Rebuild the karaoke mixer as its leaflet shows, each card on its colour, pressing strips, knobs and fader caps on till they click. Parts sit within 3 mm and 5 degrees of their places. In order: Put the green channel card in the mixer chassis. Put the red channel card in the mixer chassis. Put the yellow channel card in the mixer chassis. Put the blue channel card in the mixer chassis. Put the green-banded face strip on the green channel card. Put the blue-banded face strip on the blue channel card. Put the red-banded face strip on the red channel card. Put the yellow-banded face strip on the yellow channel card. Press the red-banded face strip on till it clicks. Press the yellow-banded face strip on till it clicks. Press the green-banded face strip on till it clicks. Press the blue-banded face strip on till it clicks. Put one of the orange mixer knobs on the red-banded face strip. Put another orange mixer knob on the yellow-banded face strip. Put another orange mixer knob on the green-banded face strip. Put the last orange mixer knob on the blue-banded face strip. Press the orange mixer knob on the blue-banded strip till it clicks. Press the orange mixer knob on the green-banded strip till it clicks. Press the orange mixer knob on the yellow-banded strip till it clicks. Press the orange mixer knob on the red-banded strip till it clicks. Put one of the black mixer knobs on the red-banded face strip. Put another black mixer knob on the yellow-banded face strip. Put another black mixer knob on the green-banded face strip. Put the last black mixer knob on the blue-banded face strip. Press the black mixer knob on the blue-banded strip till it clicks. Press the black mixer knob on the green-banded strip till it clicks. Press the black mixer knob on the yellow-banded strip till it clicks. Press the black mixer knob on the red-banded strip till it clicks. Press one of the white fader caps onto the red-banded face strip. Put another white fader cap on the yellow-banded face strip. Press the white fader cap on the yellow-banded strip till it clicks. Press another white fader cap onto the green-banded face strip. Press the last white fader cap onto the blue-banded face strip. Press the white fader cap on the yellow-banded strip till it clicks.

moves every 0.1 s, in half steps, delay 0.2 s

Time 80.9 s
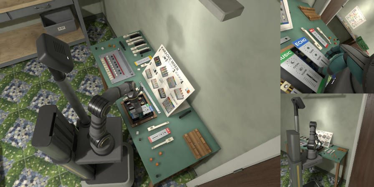C559 R503788383500600500542500409036t513514605i520563605m505563605e458697350

R501538497505500492500
R501538497505500492500
R501530497
R501522497502500496500
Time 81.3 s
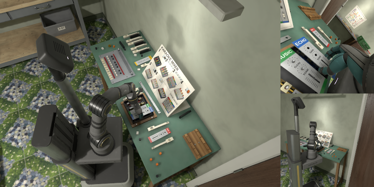C559 R503793383503600501542500409036t513514605i520563605m505563605e459698351

R502516496
R501512497
R502508499
R502504499
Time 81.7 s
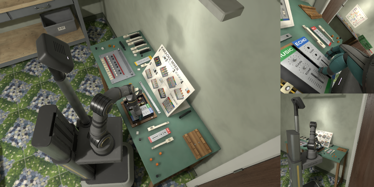C559 R503797383505600502542500409036t513514605i520563605m505563605e460698352

hold
hold
hold
hold
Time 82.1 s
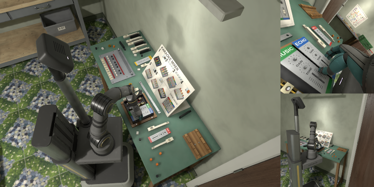C559 R503797383505600502542500409036t513514605i520563605m505563605e460698353

Rt500507499i500497499m500497499
Rt500501500i500500501m500499500
Rt500499500i500501500m500501500
Rt500498500i500502500m500502500
Rt500498500i500502500m500502500
Rt500497500i500503500m500503500
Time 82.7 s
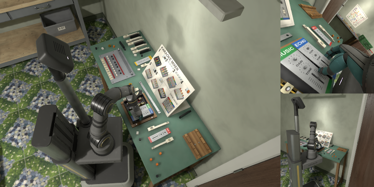C559 R503797383505600502542500409039t513512605i520564606m505564605e460698353

Rt500496500i500505500m500505500
Rm500504500
Rt500498500
hold
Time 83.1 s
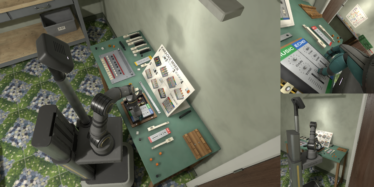C559 R503797383505600502542500409046t513509605i520568606m506568605e460698353

R506490494
R513474487t500501500
R535466469498498501500
R562470444499498503500
